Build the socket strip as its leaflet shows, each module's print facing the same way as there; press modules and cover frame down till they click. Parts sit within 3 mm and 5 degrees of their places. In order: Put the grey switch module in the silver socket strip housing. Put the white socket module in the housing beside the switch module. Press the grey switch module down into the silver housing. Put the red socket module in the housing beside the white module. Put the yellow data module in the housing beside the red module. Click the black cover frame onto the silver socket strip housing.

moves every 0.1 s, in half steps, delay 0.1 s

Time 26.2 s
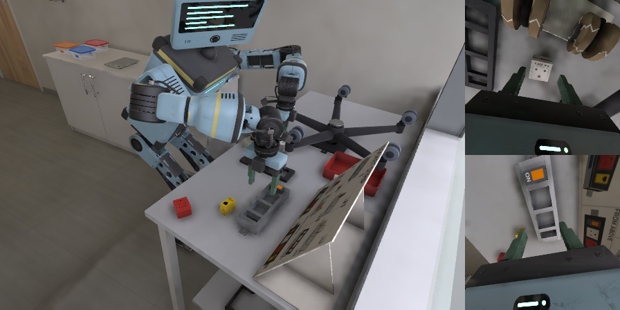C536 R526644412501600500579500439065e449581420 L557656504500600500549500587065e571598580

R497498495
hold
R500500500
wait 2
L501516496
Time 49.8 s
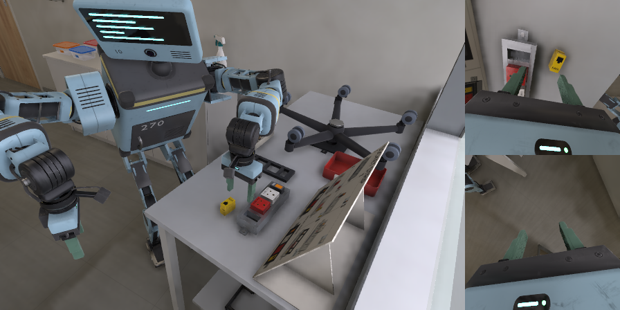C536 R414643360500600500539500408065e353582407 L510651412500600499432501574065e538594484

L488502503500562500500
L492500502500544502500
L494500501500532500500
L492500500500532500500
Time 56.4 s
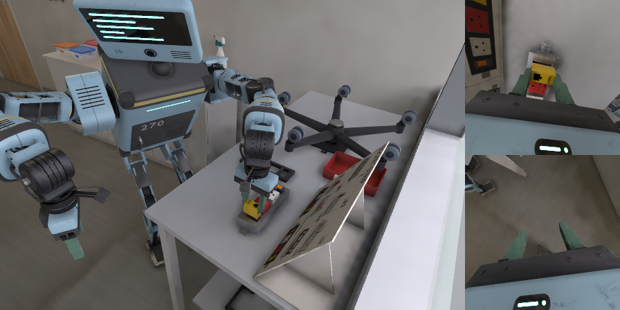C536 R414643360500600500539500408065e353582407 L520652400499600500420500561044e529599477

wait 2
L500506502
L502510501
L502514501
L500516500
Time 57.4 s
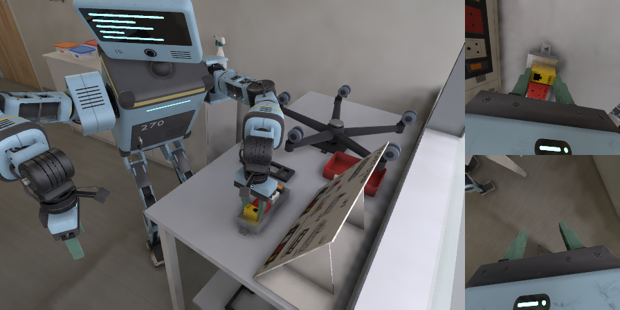C536 R414643360500600500538500408065e353582407 L520657400499600499420500560044e530601477

L500524502
L500524502
L500528502
L500532502
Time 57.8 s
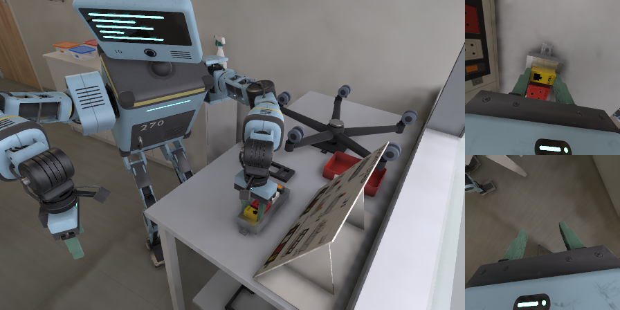C536 R414643361500600500539500408065e353582407 L520660400499600499420500560044e530602477

L500526502
hold
L500514502
L500506502
hold
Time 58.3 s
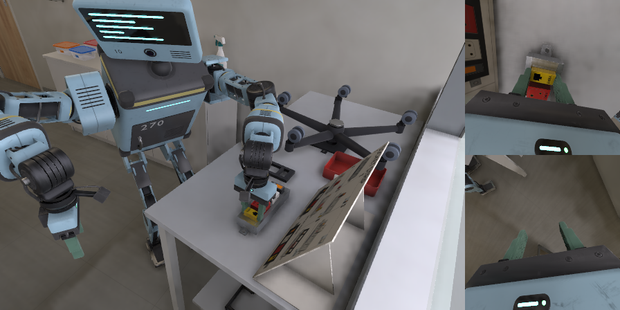C536 R414643360500600500539500408065e353582407 L520660400499600499420500560044e530602477

hold
L500500500500500500500
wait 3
L500500500500500500521
L500502500
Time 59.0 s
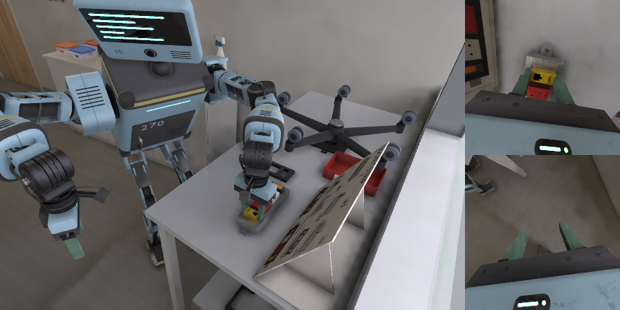C536 R414643360500600500539500408065e353582407 L520660400500600499420500560044e530602477

L500504502502500500500
hold
hold
hold
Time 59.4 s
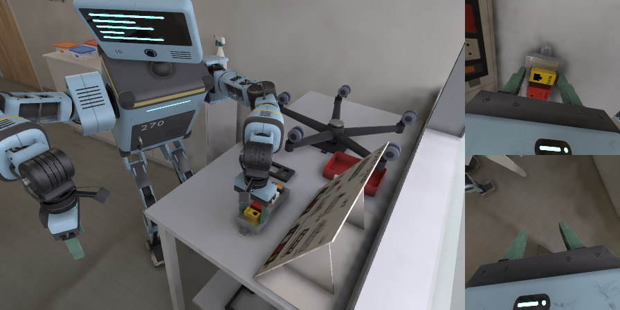C536 R414643360500600500539500408065e353582407 L520661400500600499420500560065e530602477

L500498498
L500494498
L498488500
L502472508500506500500
L506458517502512500529
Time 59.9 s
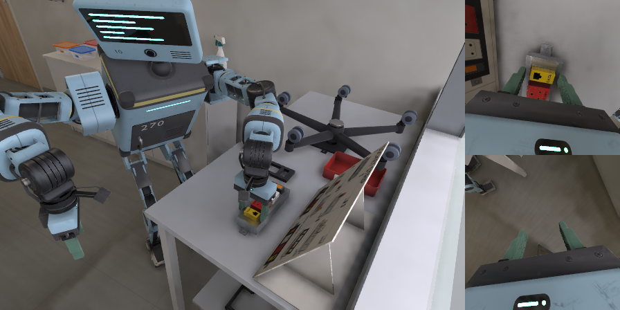C536 R414643360500600500538500408065e353582407 L520657401500600499422500562065e531601478

L513462544502528500500
L519478576503548497500
L527490598505562495500
L530496610505568495500
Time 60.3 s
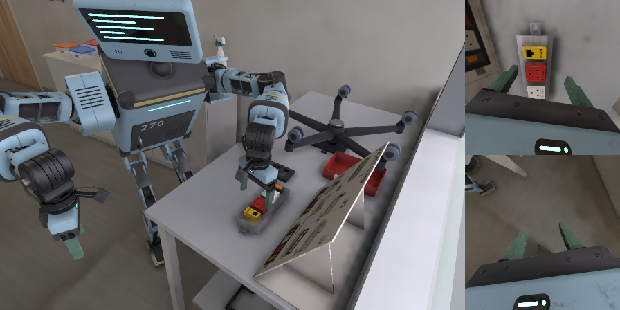C536 R414643360500600500539500408065e353582407 L525652418504600501451501587094e543595489

L531498614503570497500
L529500614503572495500
L531500614502572493500e559490603
L530498612503570495500
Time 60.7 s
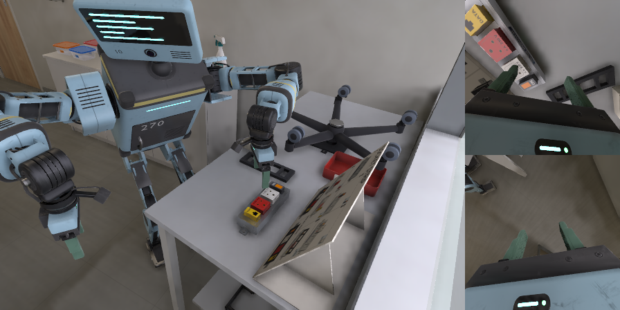C536 R414643360500600500539500408065e353582407 L531651440509600499497501600094e559593511

L527498607501566496500
L525500599501562496500
L520502580501550496500
L517500558499538496500
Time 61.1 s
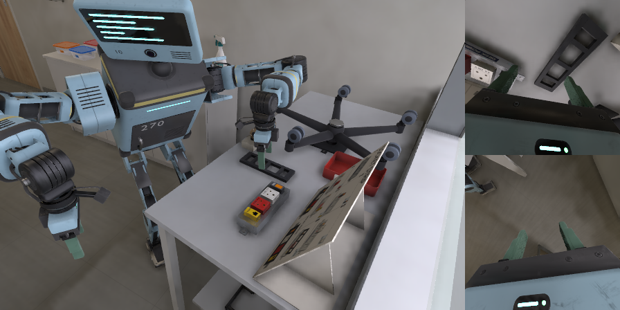C536 R414643360500600500539500408065e353582407 L537651461512599495541500591094e567595532

L509500537500526498500
L506502523500514500500
L505514521500514500500e505506528
L507528527500518498500e503508530
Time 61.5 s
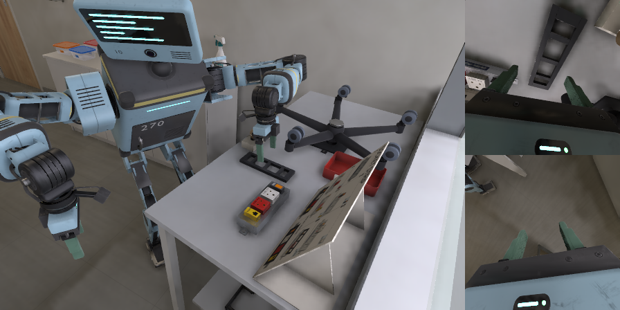C536 R414643360500600500538500408065e353582407 L538652467512599492555500584094e568597540

L506536523500514500500
L503536512
L500524502
hold
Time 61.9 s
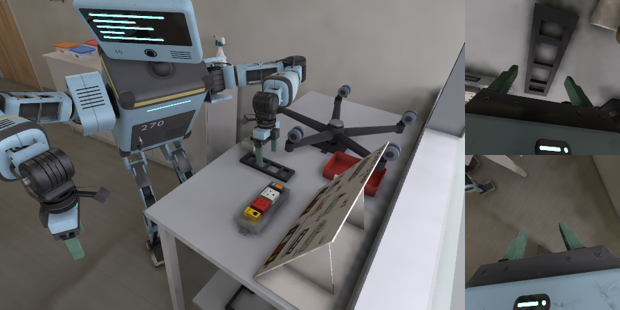C536 R414643360500600500539500408065e353582407 L539659471511599491560500580094e569600544

hold
hold
L500500500
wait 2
L503520497
L505538497
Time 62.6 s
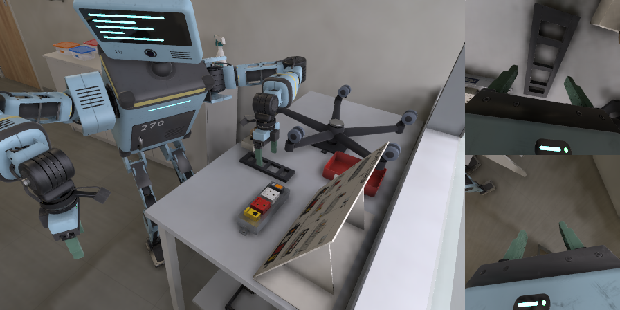C536 R414643360500600500539500408065e353582407 L539660470511599491560500580094e569601543

L503540497
L501534498
L500522500
L500510500
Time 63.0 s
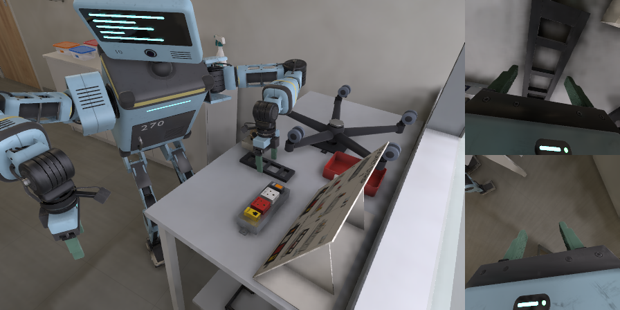C536 R414643360500600500539500408065e353582407 L540668470511599491560500580094e569604542

hold
hold
hold
L500500500500500500460
L500500500500500500460
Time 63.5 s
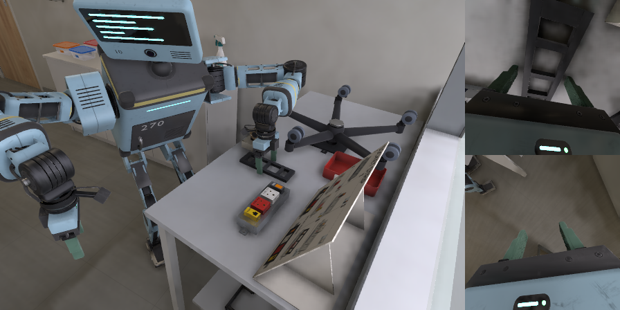C536 R414643360500600500539500408065e353582407 L540669470511599491560500580094e569604542

L500500500502500500460
L500500500502500500460
L500500500500500500490
L500500500500500500490
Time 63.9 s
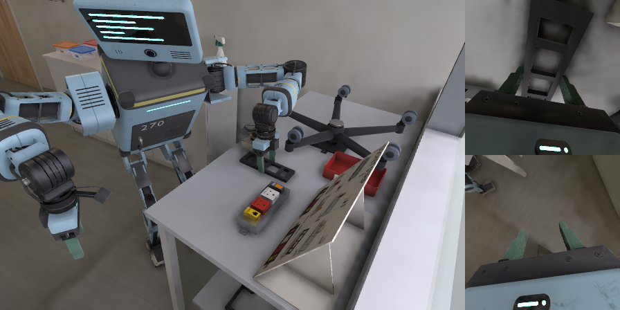C536 R414643360500600500539500408065e353582407 L540669470512599492560500580071e569604542

L500500500500500500490
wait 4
L495490497
L488480495
L485474491
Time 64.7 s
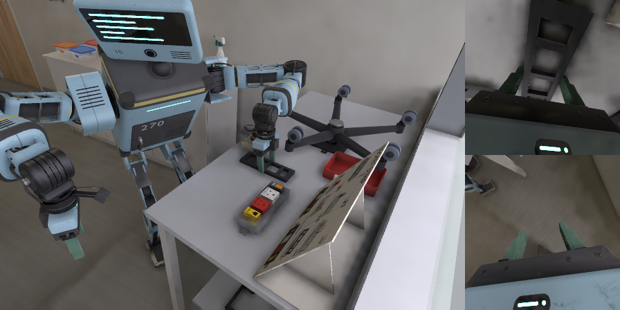C536 R414643360500600500539500408065e353582407 L539667469512599492560500580071e569603541

L487468491
L492442494e495468495
L497418497
L500404498
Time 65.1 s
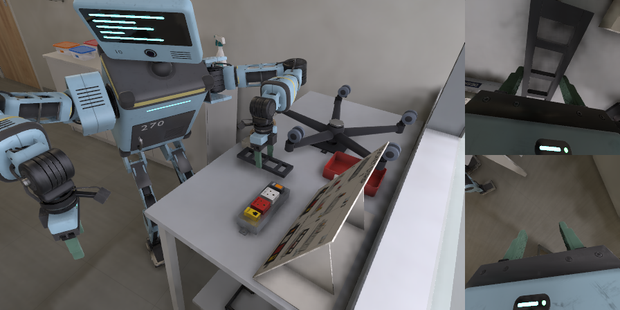C536 R414643360500600500539500408065e353582407 L537657468512599491560500580071e568597540

L501402496500496500500
L500408484500482500500e488456484
L498422468502464500500e482452461
L496450441502448500500e477460434
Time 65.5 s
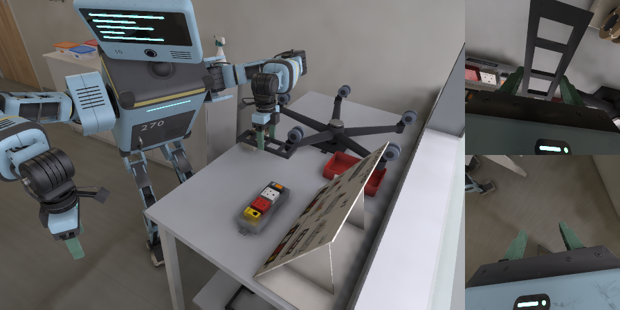C536 R414643360500600500539500408065e353582407 L537636466512599492552500586071e566588536

L494482419502434500500e472472414
L494512409501428498500e467486403
L493534407500426498500e463498402
L491542407498424499500e460506407
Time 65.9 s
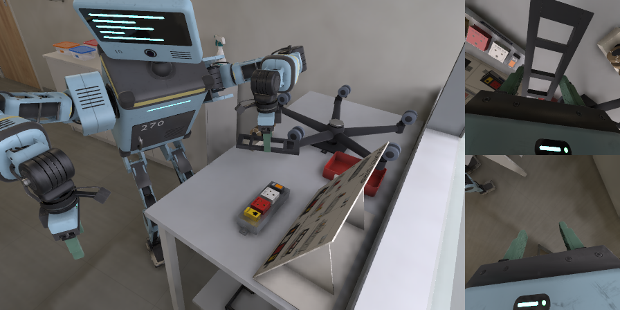C536 R414643360500600500538500408065e353582407 L535634448514599501504499600071e558584515

L492546409498424499500e456516408
L492546409500424498500e450524407
L492548409500426498500e445530413
L492546419498434499500e446528423
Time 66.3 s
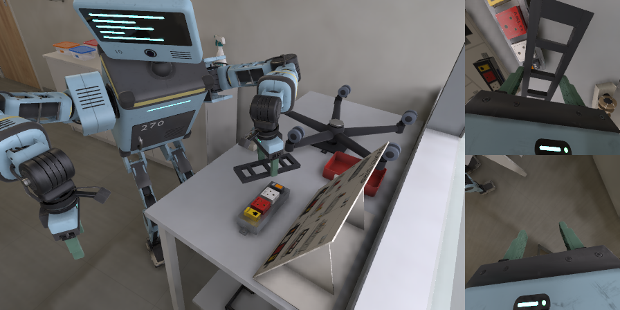C536 R414643360500600500539500408065e353582407 L533645425511599509442499581071e547589495

L494542435498444499500
L496536458498464499500
L499532478498482500500
L502520491
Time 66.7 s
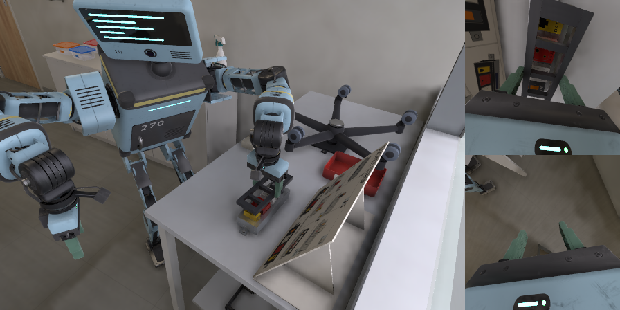C536 R414643360500600500539500408065e353582407 L531652416508599511421499562071e539594486

L501508498500498500500
hold
hold
hold
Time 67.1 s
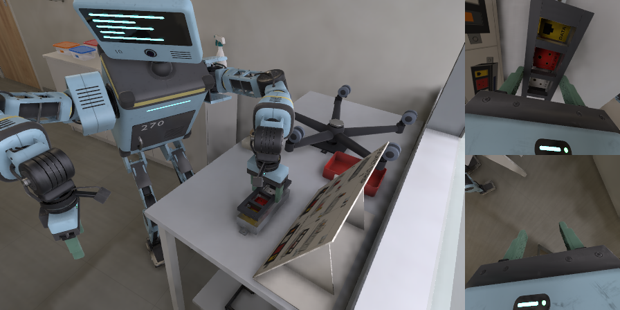C536 R414643360500600500539500408065e353582407 L531654415507599511420499560071e539595485

L500502502
L500506500
L500512500
L500516500
